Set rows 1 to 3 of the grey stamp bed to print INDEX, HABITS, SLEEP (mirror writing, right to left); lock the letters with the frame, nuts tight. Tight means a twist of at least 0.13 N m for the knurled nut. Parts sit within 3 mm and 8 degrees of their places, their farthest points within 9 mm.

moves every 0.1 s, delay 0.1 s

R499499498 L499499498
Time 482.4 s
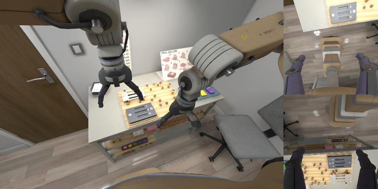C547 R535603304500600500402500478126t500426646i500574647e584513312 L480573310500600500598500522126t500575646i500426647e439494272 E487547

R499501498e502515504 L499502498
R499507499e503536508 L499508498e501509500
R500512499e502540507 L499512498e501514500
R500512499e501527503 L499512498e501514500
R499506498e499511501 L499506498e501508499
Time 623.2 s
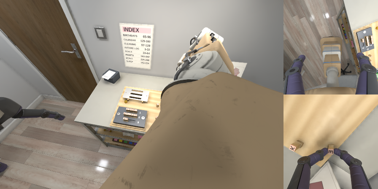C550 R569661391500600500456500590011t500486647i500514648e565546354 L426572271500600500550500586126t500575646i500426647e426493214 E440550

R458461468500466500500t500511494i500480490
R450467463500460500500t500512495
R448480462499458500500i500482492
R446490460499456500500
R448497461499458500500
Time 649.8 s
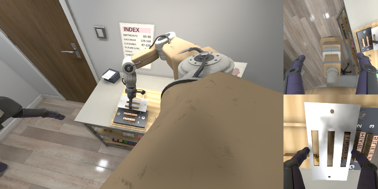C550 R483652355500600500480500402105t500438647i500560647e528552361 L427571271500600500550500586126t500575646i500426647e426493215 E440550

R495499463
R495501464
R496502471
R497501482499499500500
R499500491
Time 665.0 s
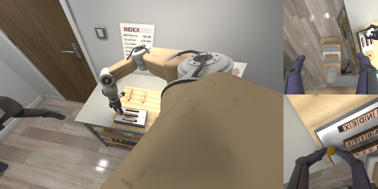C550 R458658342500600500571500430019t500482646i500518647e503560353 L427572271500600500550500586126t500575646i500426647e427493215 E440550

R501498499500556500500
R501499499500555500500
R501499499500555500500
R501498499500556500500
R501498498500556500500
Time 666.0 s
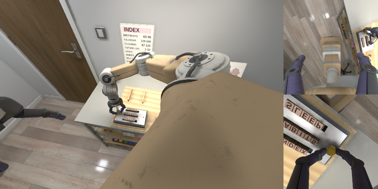C550 R459658342500600500401500484019t500483646i500518647e506567351 L427572271500600500550500586126t500575646i500426647e427493215 E440550

R501499498500555500500
R501499498500556501500e498498500
R501498498500553501500i500486495
R501498498500540500500
R501499498500525500500
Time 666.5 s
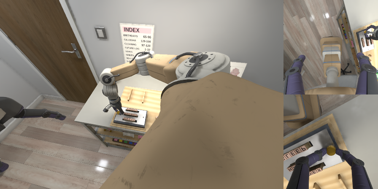C550 R459658341500600500428499570019t500483646i500518647e506567351 L427572271500600500550500586126t500575646i500426647e427493215 E440550

R501499498500513500500
hold
hold
R500498498500499500500t500506498i500489496
R500498499500496500500t500502499i500496499
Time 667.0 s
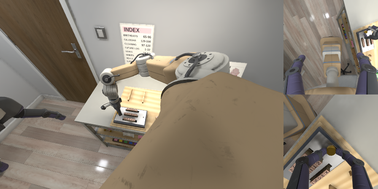C550 R459658341500600500447500585019t500483646i500518647e507568351 L427572271500600500550500586126t500575646i500426647e427493215 E440550

R500497499500482500500t500499500i500501500
R500496499500466500500t500497500i500503500
R500496498500453500500t500496500i500505500e495490503
R501496498500447500500e494489503
R500497499500444500500i500502500e495490502
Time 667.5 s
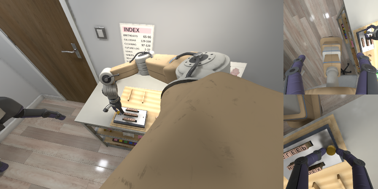C550 R458657341500600500415500552026t500479646i500521647e506566351 L427572271500600500550500586126t500575646i500426647e427493215 E440550

R501498499500444500500t500499500
R501498499500443500500t500499500i500499500
R500498499500443500500
R500498499500443500500
R500498498500445500500
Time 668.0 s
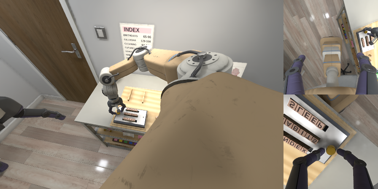C550 R459657341500600500413500450030t500477646i500523647e504561353 L427572271500600500550500586126t500575646i500426647e427493215 E440550

R501498498501443500500e492489500
R500498498501442500500
R501498498500443500500
R501498499500444500500
R501498499500444500500
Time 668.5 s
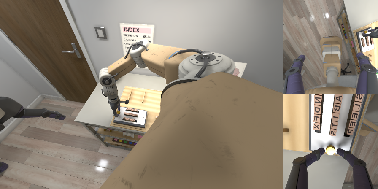C550 R458657341500600500501500400029t500477646i500523647e501556353 L427572271500600500550500586126t500575646i500426647e427493215 E440550

R500498498500444500500
R500498498500443500500e491488498
R501498499500444500500
R501498499501443500500
R501498499500443500500e495496498
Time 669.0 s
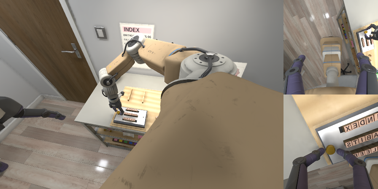C550 R458657341500600500588500452029t500477646i500523647e498550353 L427572271500600500550500586126t500575646i500426647e427493215 E440550

R500498499500444500500e499499499
R500498499500443500500
R501498498500443500500e498501499
R501498498500444500500e501503500
R501500499500443500500e499503499
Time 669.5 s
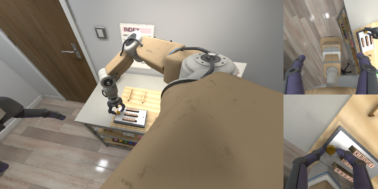C550 R458657341500600500584500554029t500477646i500523647e497549352 L427572271500600500550500586126t500575646i500426647e427493215 E440550

R500501499500446500500
R501501498500459500500
R501500499501472500500
R500499499500487500500
R500498498500496500500
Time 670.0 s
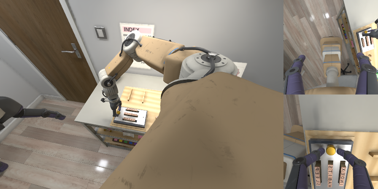C550 R459658341500600500516500599029t500477646i500523647e495548352 L427572271500600500550500586126t500575646i500426647e427493215 E440550

hold
R501498499
hold
hold
R501498499500501500500t500505500i500494500
R501498499500505500500
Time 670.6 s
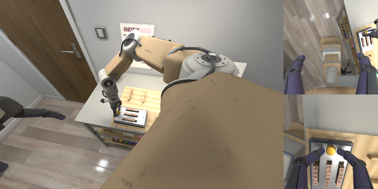C550 R458658341500600500512500599029t500477646i500523647e495548351 L427572271500600500550500586126t500575646i500426647e427493215 E440550

R501499498500520500500t500505500i500494500
R501499498500536500500t500501500i500498500
R500498499500547501500t500504498i500493497
R501498499500554500500t500507497i500488495
R501499499501555500500t500509496i500486494
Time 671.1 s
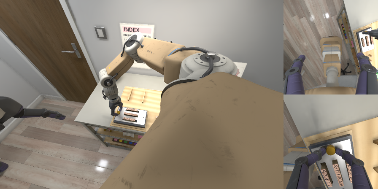C550 R459658341500600500557500582022t500481646i500519647e498550352 L427572271500600500550500586126t500575646i500426647e427493215 E440550

R500498499501555500500t500509497i500487495
R500498499500555500500
R500498499500555500500
R501498499500555500500
R501498499500556500500
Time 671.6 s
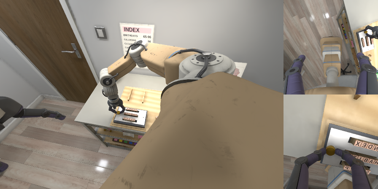C550 R458658341500600500600500493019t500481646i500517646e501556353 L427572271500600500550500586126t500575646i500426647e427493215 E440550

R501498499501555500500
R501498499501556500500
R501498499500556500500e501506498
R501498499500555500500
R501498499500556500500
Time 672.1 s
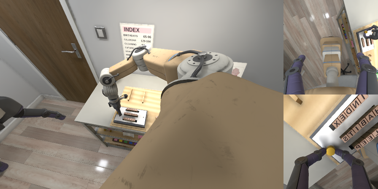C550 R459658342500600500543500410019t500482646i500517646e504561353 L427572271500600500550500586126t500575646i500426647e427493215 E440550

R501498499500556500500
R501498499500555500500
R501498498500555500500
R501498498500556500500
R501498498500556500500e498503498
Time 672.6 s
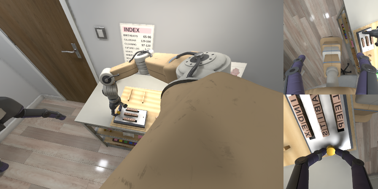C550 R459658342500600500444500417019t500482646i500518646e506566351 L427572271500600500550500586126t500575646i500426647e427493215 E440550

R501498498500556500500
R501498498500555500500e498499500
R501498498500555500500
R501498498500555500500e499498500
R501498498500554500500
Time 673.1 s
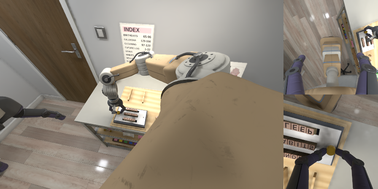C550 R459658342500600500400500508019t500482646i500518646e506567351 L427571271500600500550500586126t500575646i500426647e427493215 E440550

R500498498500555500500e499502498
R500498498500555500500
R501498498501553500500
R500498499501541501500
R500498499500526501500
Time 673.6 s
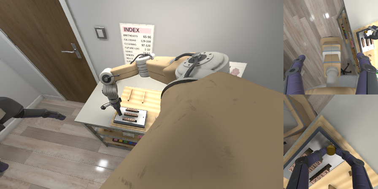C550 R459658341500600500455500589019t500482646i500518646e507569350 L427572271500600500550500586126t500575646i500426647e427493215 E440550

R501498499500513500500
hold
hold
R500498499500499500500t500506498i500490497
R500497499500496500500t500502499i500497499
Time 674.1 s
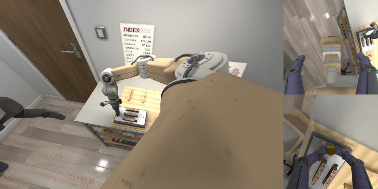C550 R459658342500600500478500598019t500482646i500518646e507570350 L427572271500600500550500586126t500575646i500426647e427493215 E440550

R501496498500482500500t500499500i500501500
R501496498500467500500t500497500i500503500
R500496499500455500500t500497500i500503500
R500496498500448500500e493484505
R501497498500445500500i500502500e492482505
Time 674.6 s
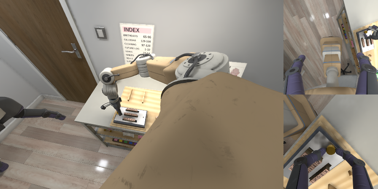C550 R458658342500600500438500578025t500479646i500520647e507569350 L427572271500600500550500586126t500575646i500426647e427493215 E440550

R501497499500445500500t500499500
R501498499500445500500
R501499499500446500500t500499500
R500498498500444500500
R500498498500444500500e494489501
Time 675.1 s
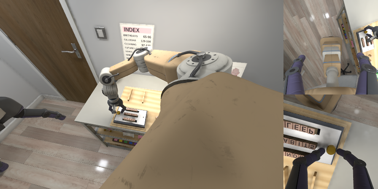C550 R459657342500600500401500487029t500477646i500522647e504562352 L427572271500600500550500586126t500575646i500426647e427493215 E440550

R501498499500445500500
R501498499500445500500
R501498498500444500500
R500498498500445500500
R500498498500445500500
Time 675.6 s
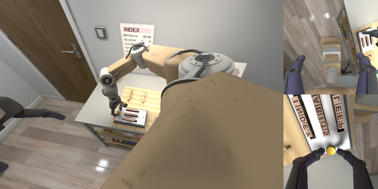C550 R459657342500600500463500407029t500477646i500522647e502557353 L427572271500600500550500586126t500575646i500426647e427493215 E440550

R501498499501446500500
R501498499500444500500
R501499499500445500500
R500499499500445500500
R501498498500444500500
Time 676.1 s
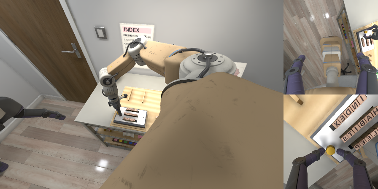C550 R459657342500600500570500428029t500477646i500522647e499552353 L427572271500600500550500586126t500575646i500426647e427493215 E440550

R500498499500445500500e491489497
R500498498500445500500e495493498
R501498498500444501500
R501498499500445500500e501501500
R501498499500445500500
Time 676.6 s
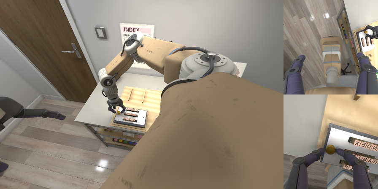C550 R459657341500600500599500514029t500477646i500522647e497549352 L427572271500600500550500586126t500575646i500426647e427493215 E440550

R501499499500444500500e499502499
R500500498500444500500
R501501498500448500500e500503499
R500500499500461501500
R501500499500474500500
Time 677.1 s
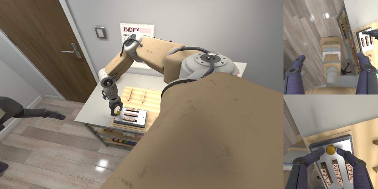C550 R458658341500600500539500592029t500477646i500522647e496549352 L427572271500600500550500586126t500575646i500426647e427493215 E440550

R501499499501486500500
hold
hold
R500498498
Rt500505500i500495500
R500498498500502500500
